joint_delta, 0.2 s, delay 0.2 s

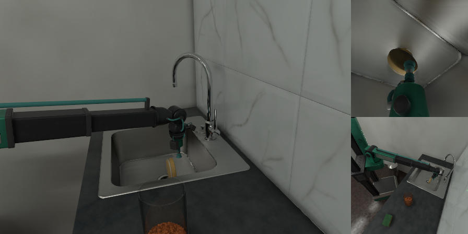R joints 29 81 195 219 0 -81 -29, 820 -430 106, 0 0 -100, 0 -100 0, 40. Torso joints 577. Camera 20 -948 661, 78 51 -36, 53 -85 -6

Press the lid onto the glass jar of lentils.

R493479484483500521507500
